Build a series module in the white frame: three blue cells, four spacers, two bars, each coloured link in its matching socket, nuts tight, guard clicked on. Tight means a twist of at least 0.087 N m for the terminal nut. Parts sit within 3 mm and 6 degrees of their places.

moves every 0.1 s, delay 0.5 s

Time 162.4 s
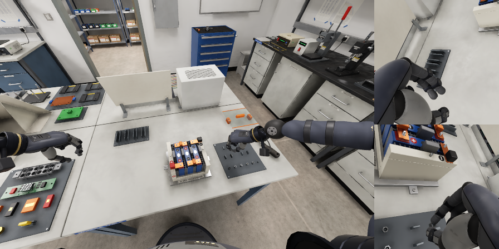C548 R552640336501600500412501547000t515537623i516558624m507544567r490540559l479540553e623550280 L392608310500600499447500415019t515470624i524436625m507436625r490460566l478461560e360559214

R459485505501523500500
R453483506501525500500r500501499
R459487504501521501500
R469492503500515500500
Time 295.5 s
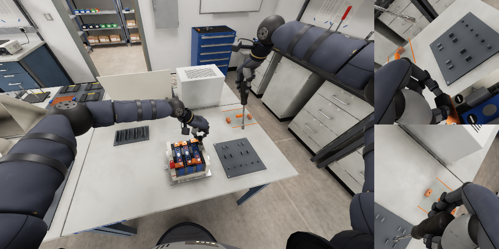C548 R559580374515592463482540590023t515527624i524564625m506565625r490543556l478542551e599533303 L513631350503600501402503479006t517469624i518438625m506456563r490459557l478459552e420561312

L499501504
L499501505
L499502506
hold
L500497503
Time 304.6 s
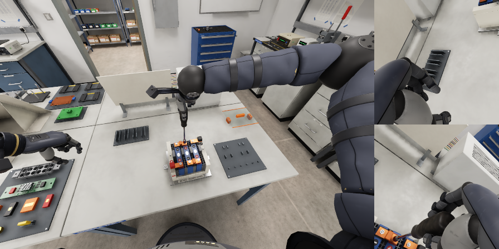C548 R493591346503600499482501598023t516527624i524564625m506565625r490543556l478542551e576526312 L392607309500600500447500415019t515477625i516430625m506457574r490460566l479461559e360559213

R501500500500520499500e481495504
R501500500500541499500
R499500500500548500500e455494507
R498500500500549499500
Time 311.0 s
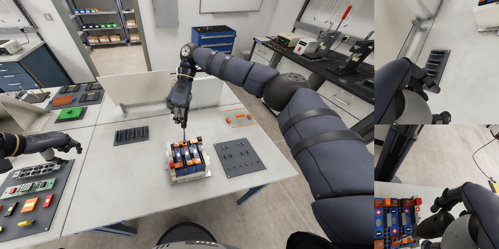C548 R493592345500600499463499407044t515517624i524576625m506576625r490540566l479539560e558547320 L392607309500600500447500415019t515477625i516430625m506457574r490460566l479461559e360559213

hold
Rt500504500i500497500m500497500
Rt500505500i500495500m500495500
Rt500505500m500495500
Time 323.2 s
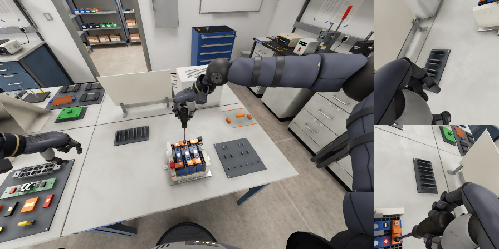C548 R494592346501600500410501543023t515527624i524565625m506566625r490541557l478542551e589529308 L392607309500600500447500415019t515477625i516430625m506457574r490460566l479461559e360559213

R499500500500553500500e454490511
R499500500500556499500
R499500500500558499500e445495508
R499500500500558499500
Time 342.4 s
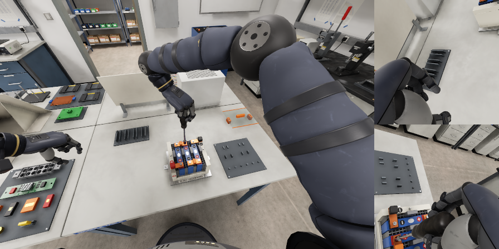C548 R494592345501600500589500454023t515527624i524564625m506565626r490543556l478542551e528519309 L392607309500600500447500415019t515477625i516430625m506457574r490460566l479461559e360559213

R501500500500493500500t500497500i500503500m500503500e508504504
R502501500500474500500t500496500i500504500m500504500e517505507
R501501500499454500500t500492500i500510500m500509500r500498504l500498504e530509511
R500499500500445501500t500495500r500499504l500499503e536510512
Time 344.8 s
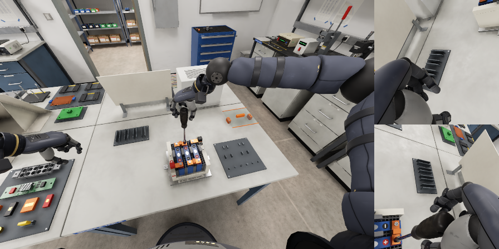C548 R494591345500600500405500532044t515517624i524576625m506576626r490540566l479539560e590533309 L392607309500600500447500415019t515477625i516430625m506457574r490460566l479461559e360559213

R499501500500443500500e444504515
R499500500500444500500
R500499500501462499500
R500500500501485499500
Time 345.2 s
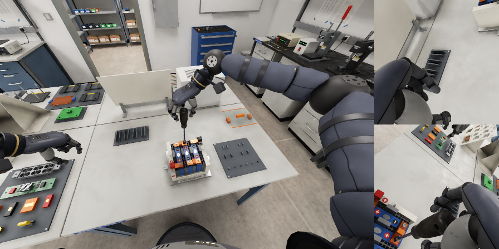C548 R494592345500600500405500469044t515517624i524576625m506576626r490540566l479539560e584545313 L392607309500600500447500415019t515477625i516430625m506457574r490460566l479461559e360559213

hold
R502500500500500499500
hold
R500500500
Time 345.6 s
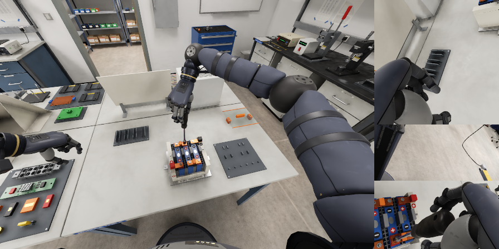C548 R494592345499600499457499410044t515517624i524576625m506576626r490540566l479539560e563548319 L392607309500600500447500415019t515477625i516430625m506457574r490460566l479461559e360559213

Rt500503500i499497500m500497500
Rt500505500i499495500m500494500
Rt500505500i500495500
Rt500504500i500495500m500494500
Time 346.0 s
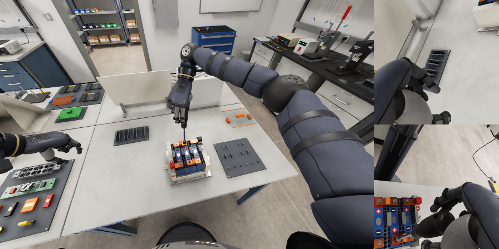C548 R493592345500600500463500407044t515517624i524576625m506576626r490540566l479539560e558548320 L392607309500600500447500415019t515477625i516430625m506457574r490460566l479461559e360559213

Rt500504500i500495500m500494500
Rt500504500i500495500m500494500
Rt500499500i500495500m500499500
Rt500502500i500499500m500498499
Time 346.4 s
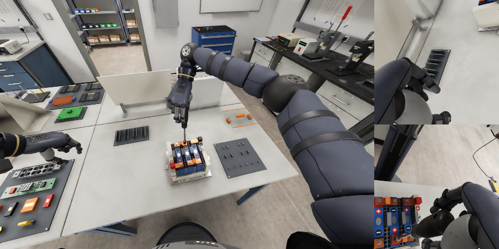C548 R494592345500600500462500407037t515521624i523573625m506572626r490540566l479539560e558548320 L392607309500600500447500415019t515477625i516430625m506457574r490460566l479461559e360559213

Rt501510498i499497499m500495498r500500499l500501499
Rt501516496i499495498m500493497r500500497l500500497
R500500500500502500500l501500497
R500500500500520500500t501514497i499493499m499492498r500500497l501500497e522499497
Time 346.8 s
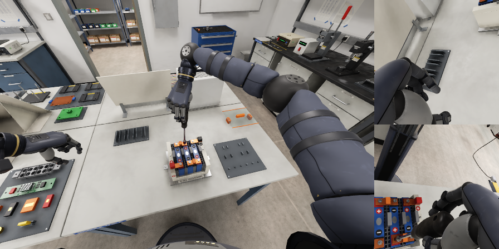C548 R494592345500600500462500407029t515523625i524567626m506567626r490540566l479539560e558548320 L392607309500600500447500415019t515477625i516430625m506457574r490460566l479461559e360559213

R500500500501542500500r500500497l501501497
R502500500501554500500t501516496i499492498m500491497e555497489
R503500499500557501500t502518495i499492497m500491496r500500497l500500498
R502500500500555501500t502520495i499491497m500490496l500500498e547486483
R499500500500550501500i499492498r500501497l500500498e534475484
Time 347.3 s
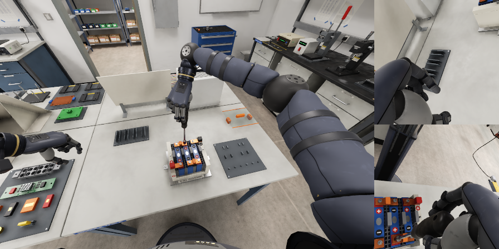C548 R494592345500600500461500408027t515525624i524567625m507566625r490540563l479539557e558548319 L392607309500600500447500415019t515477625i516430625m506457574r490460566l479461559e360559213

R498500500501545501500m500491497l500501498
R499500499501540501500e514468487
R500500499500536501500r499501499l500501499
R501500500500535501500
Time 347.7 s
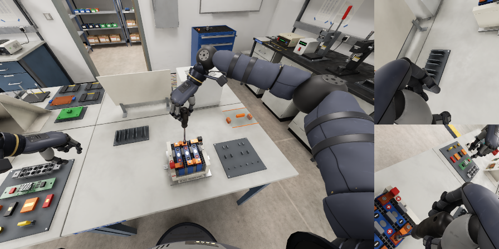C548 R494592346501600501410501457026t515524624i524566625m506565625r490540560l479540554e579546315 L392607309500600500447500415019t515477625i516430625m506457574r490460566l479461559e360559213

R500500500500535500500
R499500499500535500500r500501499l500501500e492490501
R499500500500535500500e492508507
R500500501500541500500
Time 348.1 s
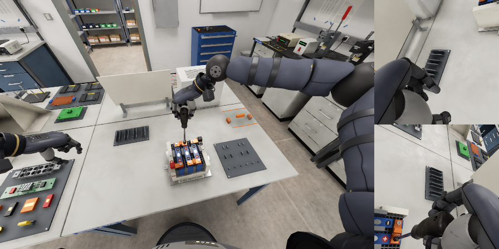C548 R494592346501600501403501524026t515525624i524566625m507566626r490541557l479540552e590534309 L392607309500600500447500415019t515477625i516430625m506457574r490460566l479461559e360559213

R500501501500548500500
R499501500500553500500
R499500500500556500500e449490510
R499500500500557499500
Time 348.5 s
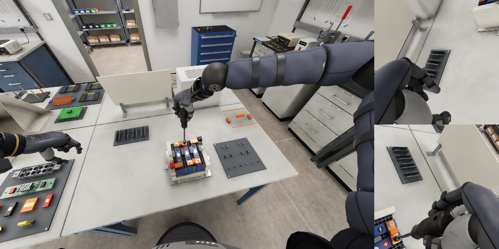C548 R494592345501600500428500570026t515525624i524566625m507566626r490542557l478541551e587525308 L392607309500600500447500415019t515477625i516430625m506457574r490460566l479461559e360559213

R500501500500558499500
R500501499500558500500e450507506
R501501499500558500500t504519495i498491497m499490496r500501499e453505502
R501501499499558499500
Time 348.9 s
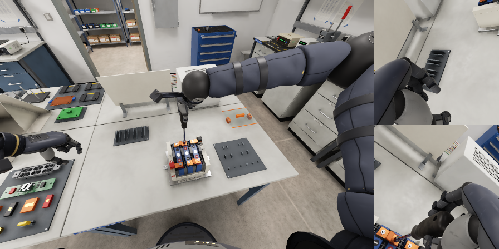C548 R494592346500600500490500599026t515525624i524566625m507566626r490542556l478542551e575524312 L392607309500600500447500415019t515477625i516430625m506457574r490460566l479461559e360559213

R499500499499558500500
R499500499499549500500
R500501500499534500500e484506499
R501501500500524500500e487495496
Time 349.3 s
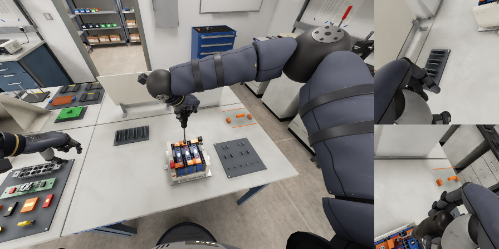C548 R494592346500600501569500572026t514525624i524566625m507566626r490542556l478542551e554524315 L392607309500600500447500415019t515477625i516430625m506457574r490460566l479461559e360559213

R501501498500520500500e483481491
R500501498500520500500e476470484
R499501500500520500500e473472481
R499500502500513500500e482485487
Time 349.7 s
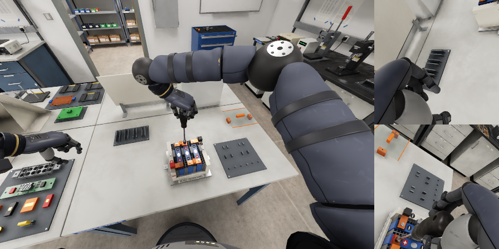C548 R494592345500600501600500498026t516525624i523566625m506565625r490543556l478542551e540530316 L392607309500600500447500415019t515477625i516430625m506457574r490460566l479461559e360559213

hold
hold
hold
R501500499500499500500t503516496i499493498m500493497
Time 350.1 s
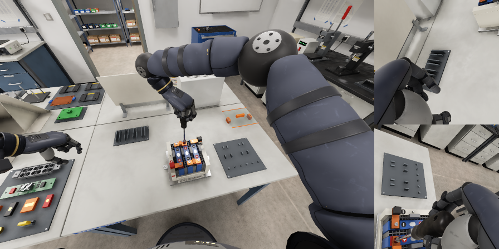C548 R494592345501600501594499465026t515525624i523566625m506565625r490543556l478542551e531523312 L392607309500600500447500415019t515477625i516430625m506457574r490460566l479461559e360559213

R500500499500498500500t501506499i500497499m500497499
R499500500500497500500t500499500i500501500m500501500e505503503
R500500500500494500500t500498500i500502500m500502500e507505505
R502501500499477500500t500497500i500503500m500503500e515504506
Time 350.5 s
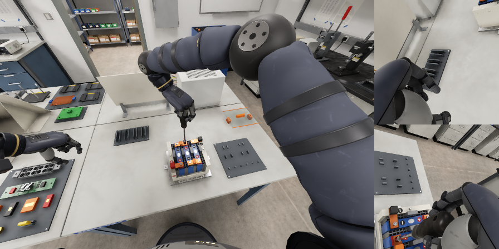C548 R494592345501600501589500454026t515525624i523566625m506565625r490543556l478542551e527519309 L392607309500600500447500415019t515477625i516430625m506457574r490460566l479461559e360559213

R502501500499458500500t500496500i500504500m500504500e526506510
R500500499500449500500t500493500i500507500m500508500r500499502l500500502e534512513
R500499500501448500500t500496500r500498506l501498505
R500499501501448500500r500498504l500499503
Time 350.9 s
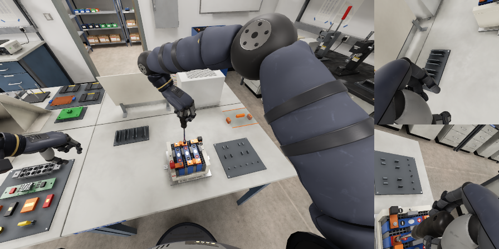C548 R494592345501600501590500457028t515524624i524567625m506567625r490543556l478542551e528519309 L392607309500600500447500415019t515477625i516430625m506457574r490460566l479461559e360559213

R500499500500448500500r500497504l501498505
R500500499500449500500r500498504
R501500500500449500500
R501500501500448500500l500500502
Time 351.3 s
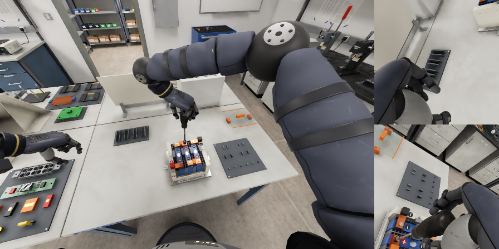C548 R494592345501600500600500510038t515519624i524572625m506572626r490543556l478542552e538523313 L392607309500600500447500415019t515477625i516430625m506457574r490460566l479461559e360559213

R501500500500448500500r500501501e548502494
R501500500499448500500r500501501
R501500500499449500500r500501501e546511491
R501500500500453501500r500500501
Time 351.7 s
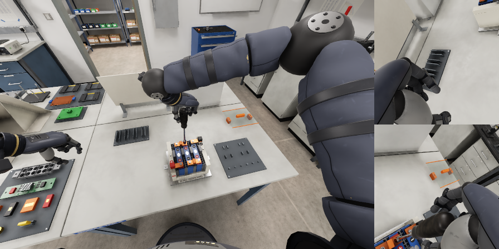C548 R494592345500600500563499578044t514517624i524576625m506576625r490539562l479539557e553519313 L392607309500600500447500415019t515477625i516430625m506457574r490460566l479461559e360559213

R500500500500457501500r500500501
R500500501499460501500
R500500502499463500500e515514498
R500500502499465500500
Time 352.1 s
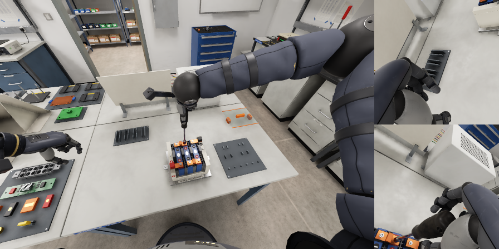C548 R493592345501600500488500599044t514517624i524576625m506576625r490540565l479539559e573520311 L392607309500600500447500415019t515477625i516430625m506457574r490460566l479461559e360559213

R500500502500474501500
R501501501500487501500
hold
hold
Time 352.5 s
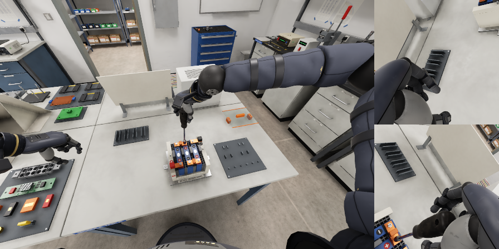C548 R493592345501600501428500569044t514517624i524576625m506576625r490540566l479539559e587526308 L392607309500600500447500415019t515477625i516430625m506457574r490460566l479461559e360559213

hold
R500500500
hold
R501500501
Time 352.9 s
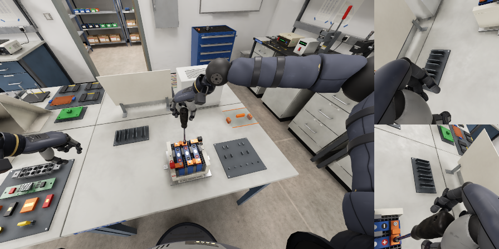C548 R494592345500600501407500538044t514517624i524576625m506576625r490540566l479539559e590532308 L392607309500600500447500415019t515477625i516430625m506457574r490460566l479461559e360559213

hold
R501500500
hold
hold
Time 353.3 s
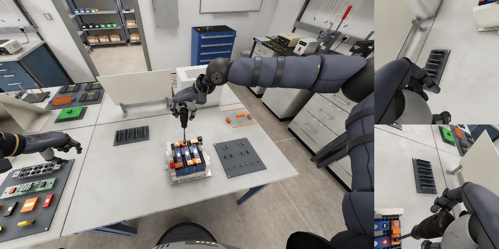C548 R494592345500600501407500538044t514517624i524576625m506576625r490540566l479539559e590532308 L392607309500600500447500415019t515477625i516430625m506457574r490460566l479461559e360559213

Rt501505500i500496500m500495500
hold
Rt500505500i500496500m500495500
Rt500505500i500496500m500495500
Rt500504500i500496500m500495500
Rt500504500i500496500m500495500
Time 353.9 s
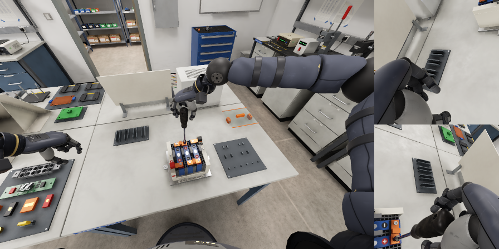C548 R494592346500600501407500538044t514517624i524576625m506576625r490540566l479539559e590532308 L392607309500600500447500415019t515477625i516430625m506457574r490460566l479461559e360559213

Rt500500499i500496500m500494500
Rt500505499i500499500m500498499
Rt501514497i499496499m500495498r500501498l500500498
Rt502524494i499493498m500492496r500500497l501500497
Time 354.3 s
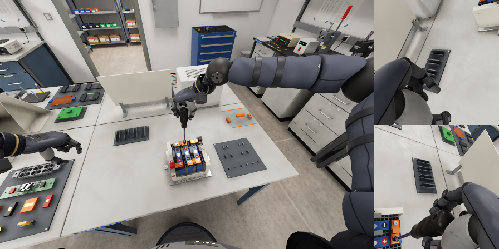C548 R494592346500600501407500538033t515523624i524571625m506570626r490540566l479539559e590532308 L392607309500600500447500415019t515477625i516430625m506457574r490460566l479461559e360559213

R500500500500503500500t502523493i499490497m500490496r500500497
R500500500500515500500t502523493i499488497m500488495r500500497l501501497
R500500499500528500500r500500497e496485498
R500500499500535500500r500500497l500500498e494496502
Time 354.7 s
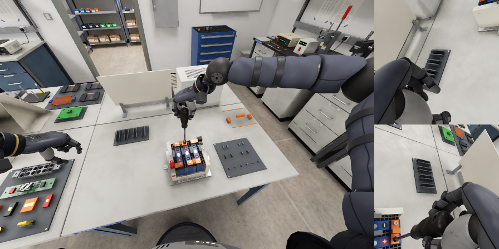C548 R494592346500600501407500538028t515523624i524567625m506565626r490540566l479539559e590532308 L392607309500600500447500415019t515477625i516430625m506457574r490460566l479461559e360559213

R500500500500541500500r500500497l500500498e488501506
R500500501500545500500
R499500501500548500500t507523493i498490497r500501497l500501498
R499500500500551500500e458487511
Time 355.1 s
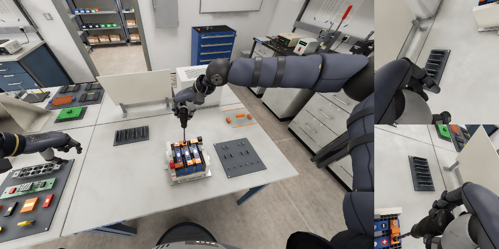C548 R494592346500600500412500547025t515527624i524568625m507566625r490540562l479540556e590530308 L392607309500600500447500415019t515477625i516430625m506457574r490460566l479461559e360559213

R499500500500552500500t509523493m498487495l500501498
R500500500500553499500t510523493r499501499
R500500500500553499500e450498507
R500500500500552499500
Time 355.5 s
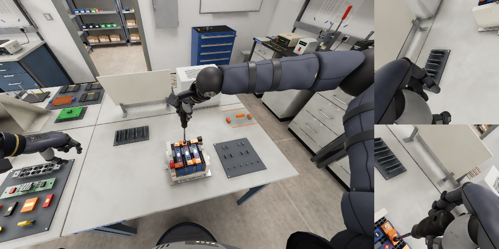C548 R494592346500600500453500588025t511527624i524566625m507567625r490540559l479540553e584528310 L392607309500600500447500415019t515477625i516430625m506457574r490460566l479461559e360559213

R500500499500541499500t511523493r500502499
R500500499499528500500t512522493i497487496m500494497
R500500500499520500500e483497499
R501500500499518500500t514522493e482490496
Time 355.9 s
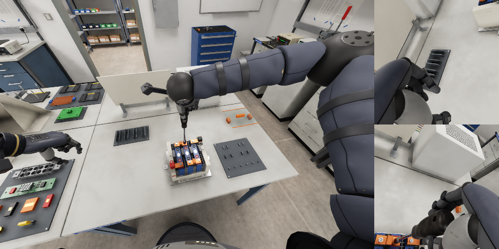C548 R494592346500600500528500596024t511527624i524566625m506566625r490541557l478541551e566525315 L392607309500600500447500415019t515477625i516430625m506457574r490460566l479461559e360559213

R500500499500518500500
R499500500500518500500e486497498
R500500501500512500500
R501500501500505500500t515522493m501494498
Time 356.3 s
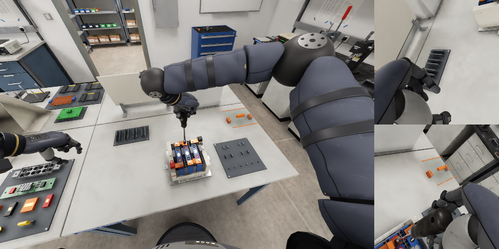C548 R494592346500600501577499563021t510528624i525567625m505562624r490543556l478541551e552527316 L392607309500600500447500415019t515477625i516430625m506457574r490460566l479461559e360559213

R501500500499502500500
hold
hold
R500500501500485500500t515522493i496485496
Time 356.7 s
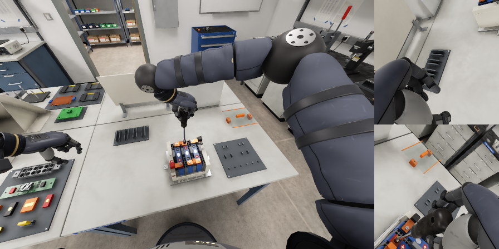C548 R494592346500600501591500541021t511529624i525567625m505562624r490543556l478541551e545524315 L392607309500600500447500415019t515477625i516430625m506457574r490460566l479461559e360559213

R501500501500472501500
R502499500500476501500e519491497
R502498501500485501500
R501497501500489501500t508522492i497483495m500497499
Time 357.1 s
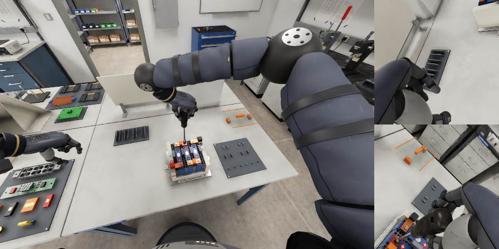C548 R494592346500600500593500538021t511529624i525568625m506562624r490543556l478541551e544524315 L392607309500600500447500415019t515477625i516430625m506457574r490460566l479461559e360559213

R500496501500491501500
R499495501500493500500t504522493
R500494500500496500500
R500494499501508500500t502521493m500499500
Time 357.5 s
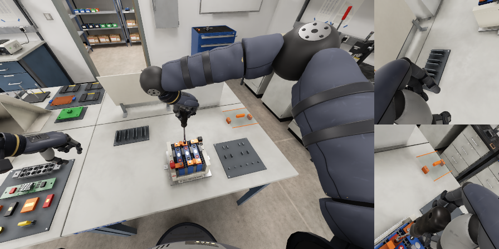C548 R494592346500600500577500563022t518528624i524569626m506561624r490543556l478541551e550522314 L392607309500600500447500415019t515477625i516430625m506457574r490460566l479461559e360559213

R500495498501519500500
R499494499t502521492
R498491501500501500500
R498487504498490500500
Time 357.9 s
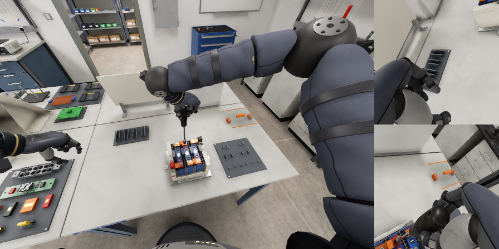C548 R495591346499600500567501574021t521528624i524569626m506560624r490543556l478541551e554520313 L392607309500600500447500415019t515477625i516430625m506457574r490460566l479461559e360559212

R497484508496481500500e509491497
R493491511492471499500t502520493e510496499
R487496515490463500500e512503501
R483500518489460502500t500520494i498482494
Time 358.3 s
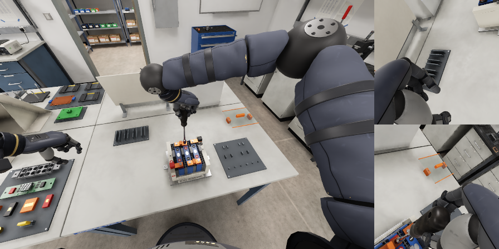C548 R494590346499600500577500563022t517528624i524569626m506561625r490543556l478541551e551521314 L392607309500600500447500415019t515477625i516430625m506457574r490460566l479461559e360559213

R482503520488459503500
R482505519487458505500
R482507518487459507500t500520493
R482509517487461508500
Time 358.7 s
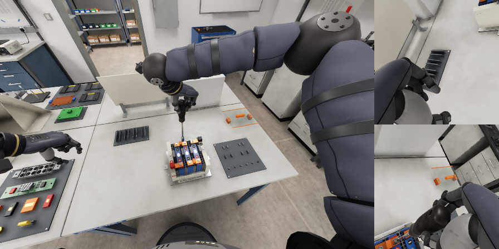C548 R492585349501600493557505582021t520529624i524570626m506560624r490543556l478541551e554519314 L392607309500600500447500415019t515477625i516430625m506457574r490460566l479461559e360559213

R482510515487463508500e485529507
R484511512489471508500e482525505
R488509508492481506500e483519503
R494505503496490503500e490510501
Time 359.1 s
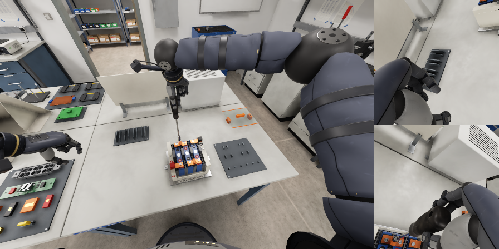C548 R485586357507597477499523597021t519529624i524569625m506560624r490543556l478541551e558526315 L392607309500600500447500415019t515477625i516430625m506457574r490460566l479461559e360559213

Rt500520494
hold
hold
R502502499500495502500
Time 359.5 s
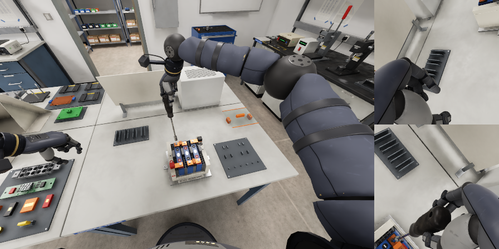C548 R477589363512592464448537577021t518529624i524569625m506561624r490543556l478541551e552538319 L392607309500600500447500415019t515477625i516430625m506457574r490460566l479461559e360559213

R503505498499491503500
R503507498499494502500
R502505497
R501503497
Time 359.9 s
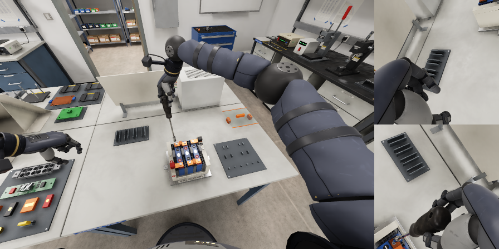C548 R476591364513591461440538570021t516529624i524569625m506561624r490543556l478541551e550541319 L392607309500600500447500415019t515477625i516430625m506457574r490460566l479461559e360559213

R501502498499500499500
R500502499498500499500
R500501500496500499500
R500501501495500498500
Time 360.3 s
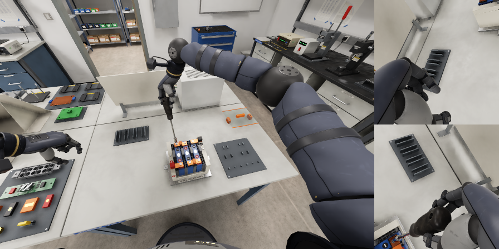C548 R477593363513592462433537565021t516528624i524569625m506561624r490543556l478541551e552543319 L392607309500600500447500415019t515477625i516430625m506457574r490460566l479461559e360559213

R500500499495500497500t501521493m501499500
R503498493501500500500
R507495485508500503500
R513493477513500506500e548488497
